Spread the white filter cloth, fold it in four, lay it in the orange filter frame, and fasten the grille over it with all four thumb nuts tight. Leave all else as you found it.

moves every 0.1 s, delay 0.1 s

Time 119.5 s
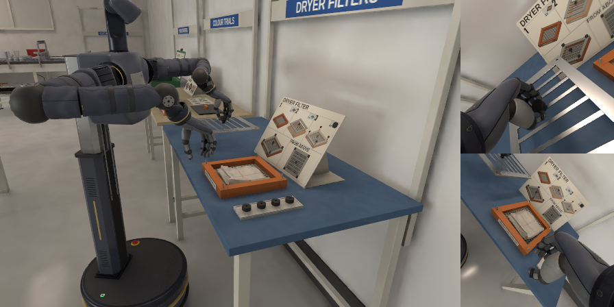C521 R474584477500600500577500564030t515524624i521569625m504569625r488569622l472572609e384535430 L494589606500600500406500467022t517470624i522433625m503434625r488438621l472437609e465535678

L508508454
L509508454
L509506455e519505453
Re500498500 L509506456e516503455
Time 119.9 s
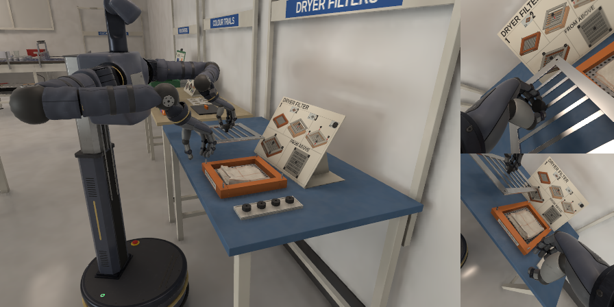C521 R474584477500600500577500564030t515524624i521569625m504569625r488569622l472572609e384535430 L497593585500600500406500467022t517470624i522433625m503434625r488438621l472437609e477539657

L509506457e512505456
L509505457t503465483m502513494e509506456
L510503458e506503458
L510504459e504502459
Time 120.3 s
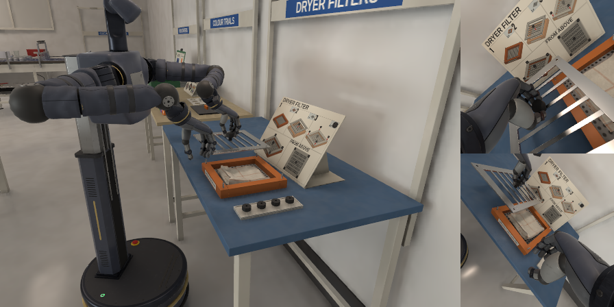C521 R474584477500600500577500564030t515524624i521569625m504569625r488569622l472572609e384535430 L502596565500600500406500467022t517470624i522433625m503434625r488438621l472437609e483542637

L511504460e502501460
L511503462t504463483
L510502464
L509503467
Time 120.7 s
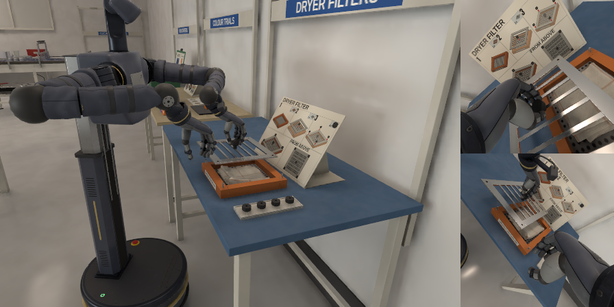C521 R474584477500600500577500564030t515524624i521569625m504569625r488569622l472572609e384535430 L506599549499600500406500467022t516470624i523433625m504434625r488438621l472437609e484543619

L508502471
L507502476t504464484
L507502479
L506502483
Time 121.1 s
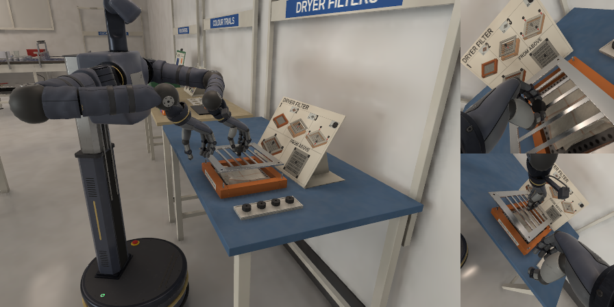C521 R474584477500600500577500564030t515524624i521569625m504569625r488569622l472572609e384535430 L510601533499600500405499467022t516470624i523433625m504434625r488438621l472437609e481545606

L504502485
L503501489e497497487
L502501492t504465484
L501501496
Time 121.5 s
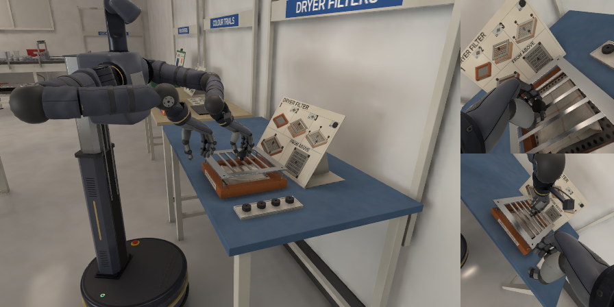C521 R474585477500600500577500564030t515524624i521569625m504569625r488569622l472572609e384535430 L512603527499600500405500467022t516470624i523433625m504434625r488438621l472437609e479545599

L500501499e498508497
L500500500e499506499
hold
hold
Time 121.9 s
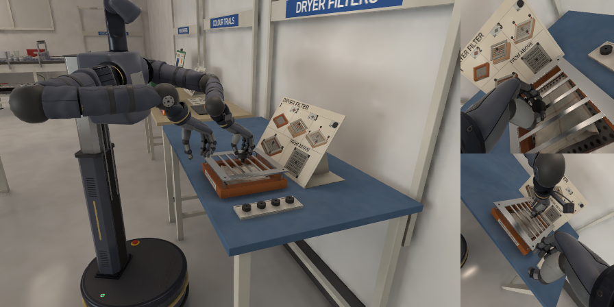C521 R474584477500600500577500564030t515524624i521569625m504569625r488569622l472572609e384535430 L513604525500600500405500467022t516471624i523433625m504434625r488438621l472437609e478547597

hold
hold
hold
hold
hold
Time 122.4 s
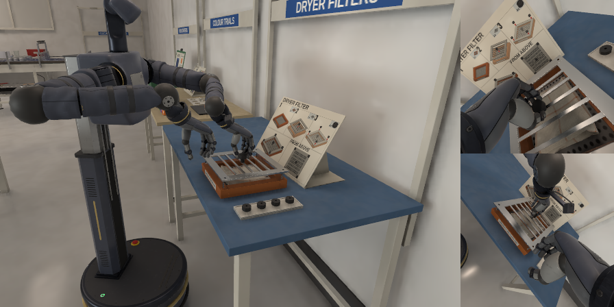C521 R474584477500600500577500564030t515524624i521569625m504569625r488569622l472572609e384535430 L513604525500600500405500467022t516471624i523433625m504434625r488438621l472437609e478547597

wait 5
L499497501
hold
hold
hold
hold
L499499501
L499500500501500499500
L499500500501501499500
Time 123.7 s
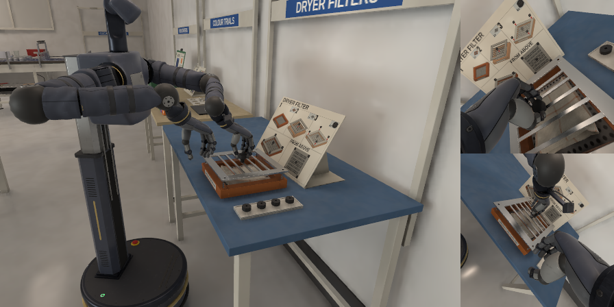C521 R474584477500600500577500564030t515524624i521569625m504569625r488569622l472572609e384535430 L513605525500600500405500467022t516471624i523433625m504434625r488438621l472437609e479547597

L499499500
L499500500500501499500
L499500500500501499500
L499500501
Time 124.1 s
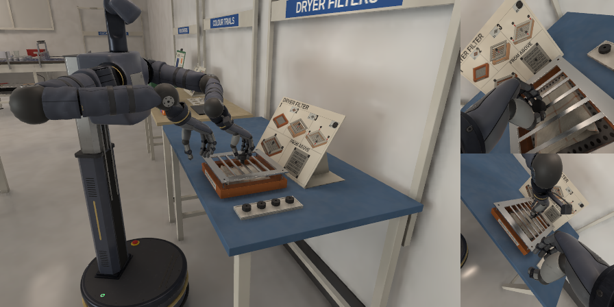C521 R474584477500600500577500564030t515524624i521569625m504569625r488569622l472572609e384535430 L512605525501600501405501469022t516471624i523433625m504434625r488438621l472437609e478548597

L499499501
L499499500500501499500e499506501
L499498500
hold
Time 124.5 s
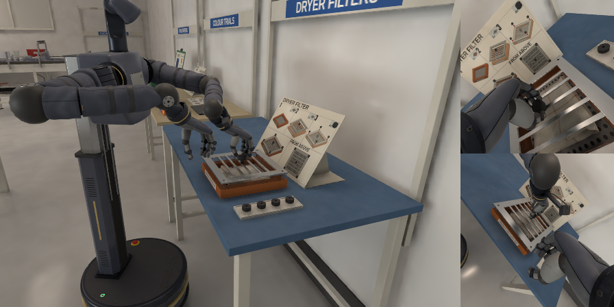C521 R474584477500600500577500564030t515524624i521569625m504569625r488569622l472572609e384535430 L512606525502600501405502470022t516471624i523433625m504434625r488438621l472437609e478549597

hold
hold
hold
hold
hold
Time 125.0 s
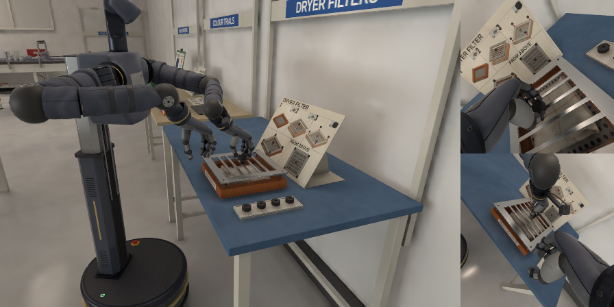C521 R474584477500600500577500564030t515524624i521569625m504569625r488569622l472572609e384535430 L512606525502600501405502470022t516471624i523433625m504434625r488438621l472437609e478550598

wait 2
L499499500
L499501500
L500503501
L500504501
L500504501
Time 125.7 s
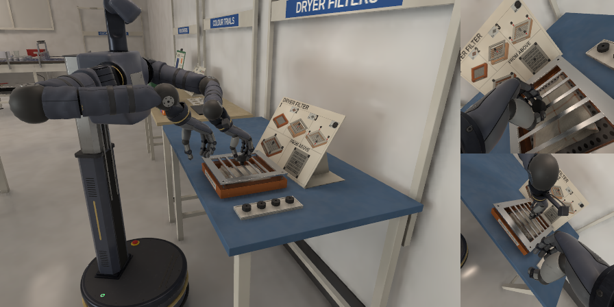C521 R474584477500600500577500564030t515524624i521569625m504569625r488569622l472572609e384535430 L512607525502600500405502470022t516471624i523433625m504434625r488438621l472437609e478550598

L499503500
L499503500
L499503500
L499504501e499506500
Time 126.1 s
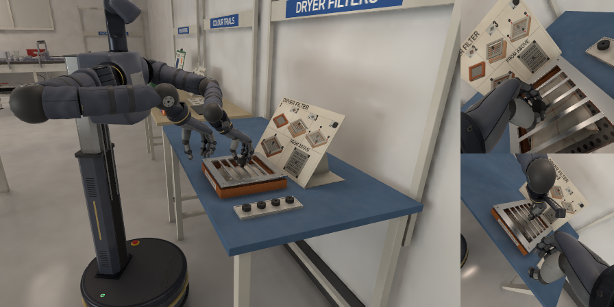C521 R474584477500600500577500564030t515524624i521569625m504569625r488569622l472572609e384535430 L512610525502600500405502470022t516471624i523433625m504434625r488438621l472437609e478552597

L499504501e498510500
L500503501e498509500
L500501500
hold
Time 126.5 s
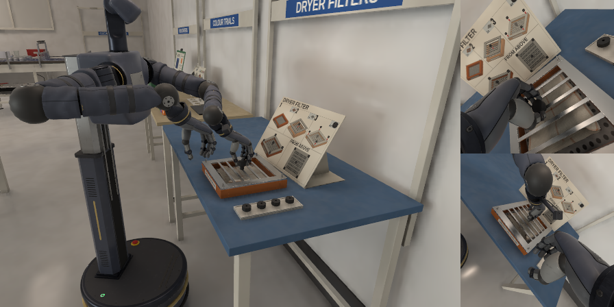C521 R474584477500600500577500564030t515524624i521569625m504569625r488569622l472572609e384535430 L512612525502600500405502470022t516471624i523434625m504434625r488438621l472437609e477555598

hold
L500498500
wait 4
L500500500t502482494i498513496m501507498
Lt500499500i500501500m500501500
Lt500501500i500498500m500498500r500498500l500498500
Lt500502500i500497500m500497500r500497500l500497500
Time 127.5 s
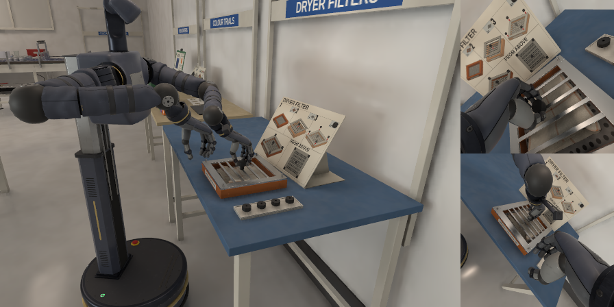C521 R474584477500600500577500564030t515524624i521569625m504569625r488569622l472572609e384535430 L512612525502600500405502470023t516471624i522433625m504433625r488438621l472437609e477555597

Lt500503500i500496500m500496500r500495500l500495500
Lt500509500i500493500m500492500r500489500l500489500
Lt500512500i499492500m500491500r500488500l500487500
Lt500508500i499495500m500495500r500490500l500489500
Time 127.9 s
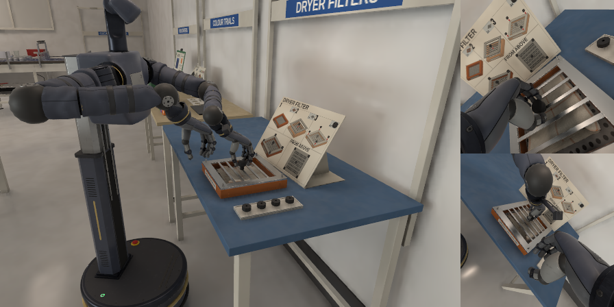C521 R474584477500600500577500564030t515524624i521569625m504569625r488569622l472572609e384535430 L512612525502600500405502470033t516476624i523428626m504428625r488433621l472431610e477555597

hold
Li499500500
Lr500499500
Lt499500500
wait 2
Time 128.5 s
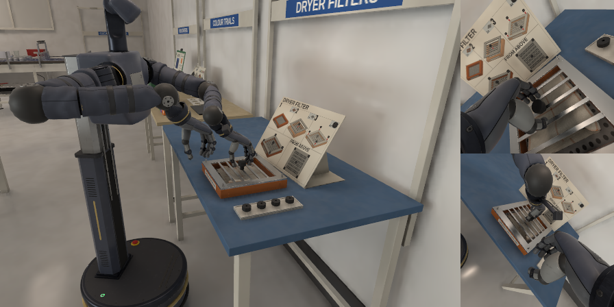C521 R474584477500600500577500564030t515524624i521569625m504569625r488569622l472572609e384535430 L512612525502600500405502470046t515484624i521423626m504423625r488422621l472420610e477555597

L500498501
L500495501
L500488500
L500481500
L499477500
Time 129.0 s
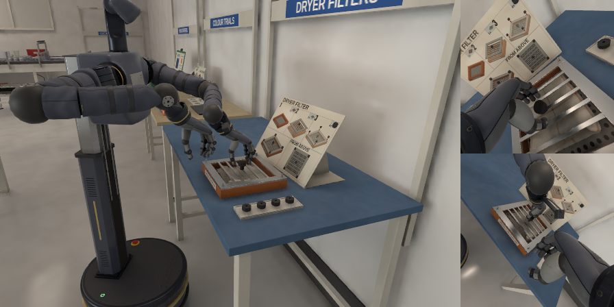C521 R474584477500600500577500564030t515524624i521569625m504569625r488569622l472572609e384535430 L512610525502600501405502470046t515484624i521423626m504423625r488422621l472420610e477554598

L499474501
L500474500
L500479500
L500486500
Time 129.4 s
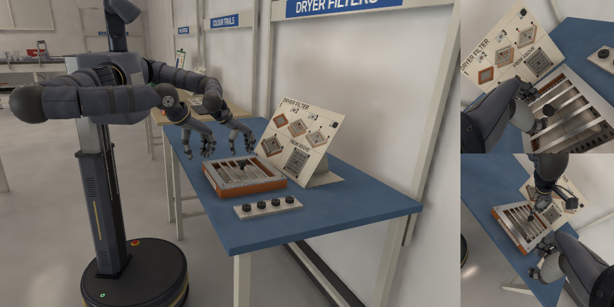C521 R474584477500600500577500564030t515524624i521569625m504569625r488569622l472572609e384535430 L512599525502600500405502470046t515484624i521423626m504423625r488422621l472420610e478549598

hold
hold
L500500500
hold
hold
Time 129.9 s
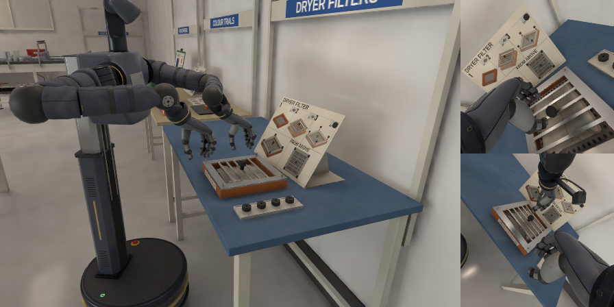C521 R474584477500600500577500564030t515524624i521569625m504569625r488569622l472572609e384535430 L512595525502600501405502470046t515484624i521423626m504423625r488422621l472420610e479548598

hold
B500500496
B500500488
B500500478
R499500499 L499500499 B500500470
B500500462
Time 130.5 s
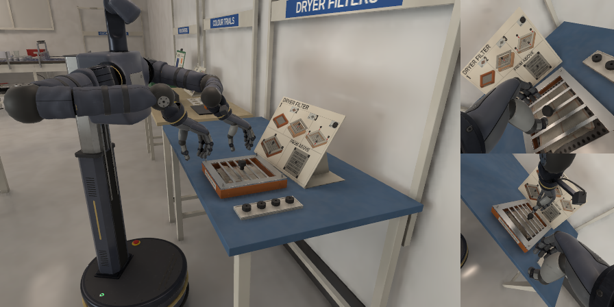C521 R472584475500600500578500562030t515524624i521569625m504569625r488569622l472572609e379535430 L511595522502600500404502472046t515484624i521423626m504423625r488422621l472420610e480548595

R499500499 L499500499 B500500454
B500500448
B500500442
R499499500500501500500 L500499499 B499500436
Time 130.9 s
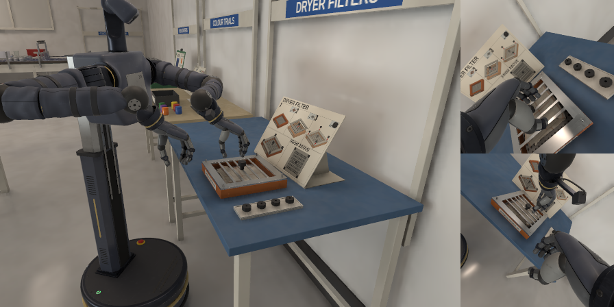C521 R457584462500600500587500550030t515524624i521569625m504569625r488569622l472572609e359535431 L503595503502600500401502487046t515484624i521423626m504423625r488422621l472420610e482548580

Le500496499 B499500431
L499499500 B499500427
R499500500 B499500424
B499500421
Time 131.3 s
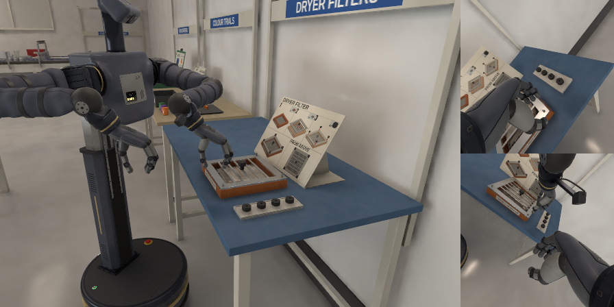C521 R432584448500600500595500530030t515524624i521569625m504569625r488569622l472572609e331535439 L486595478502600500400502508046t515484624i521423626m504423625r488422621l472420610e482547558

B499500419
B499500419
B499500420
B499500422
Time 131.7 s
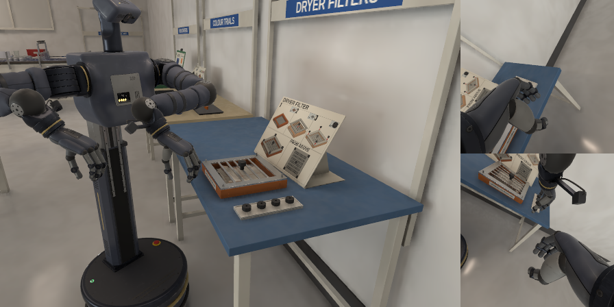C521 R400584438500600500600500505030t515524624i521569625m504569625r488569622l472572609e300535454 L460595454502600499405502532046t515484624i521423626m504423625r488422621l472420610e475547533

B499500424
B499500427
B500500432
B500499437
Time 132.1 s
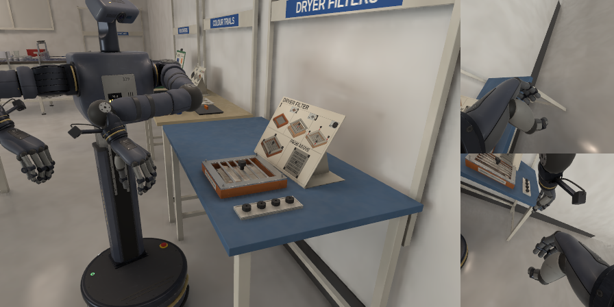C521 R372584436500600500599500485030t515524624i521569625m504569625r488569622l472572609e274535476 L434595440502600499414502551046t515484624i521423626m504423625r488422621l472420610e464547511

B499499443
B499499449
B499499456
R501500500 L501500501 B499499464
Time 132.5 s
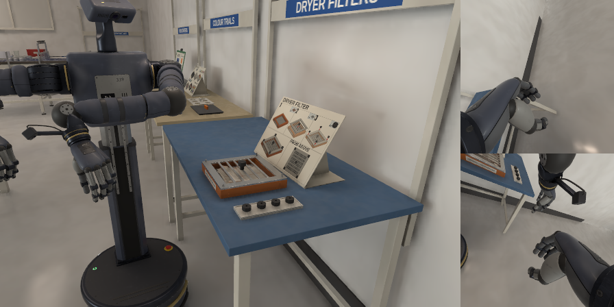C521 R344584440500600500593500465030t515524624i521569625m504569625r488569622l472572609e259535496 L405595431502600498426502568046t515484624i521423626m504423625r488422621l472420610e452547497

B499499472
R502500500 L502500500 B500499480
B500499489
R502499500500499500500 L502500500 B501499497
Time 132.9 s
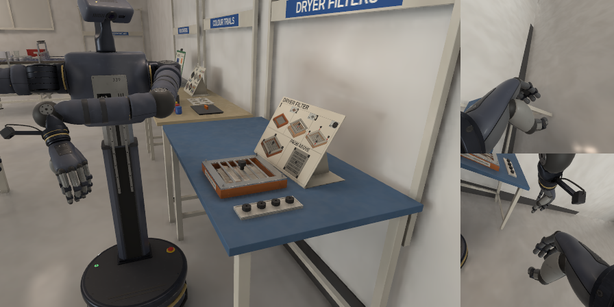C521 R333584444500600500590500456030t515524624i521569625m504569625r488569622l472572609e253535507 L393595430502600498433502574046t515484624i521423626m504423625r488422621l472420610e445547491

B506499500
B516499501
R500501498 B526500505
B535500510
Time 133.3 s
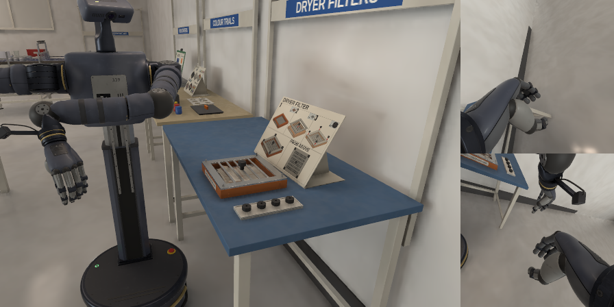C521 R331584443500600499589500455030t515524624i521569625m504569625r488569622l472572609e253535507 L391595427501600498435503576046t515484624i521423626m504423625r488422621l472420610e445547486

B543500510
B550501510
B556501510
B561502508
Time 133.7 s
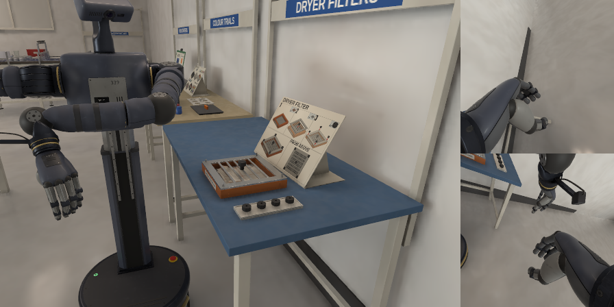C521 R337584424500600500589500455030t515524624i521569625m504569625r488569622l472572609e258535489 L397595409501600498434502575046t515484624i521423626m504423625r488422621l472420610e450547468

B565502507
B567502505
B567502503
B566502502
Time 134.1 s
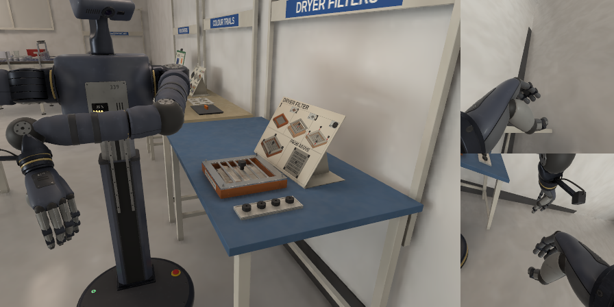C521 R347584397500600500590500456030t515524624i521569625m504569625r488569622l472572609e268535460 L407595382501600498434502575046t515484624i521423626m504423625r488422621l472420610e460547442

B564502500
B560502499
B555502498
B549501497
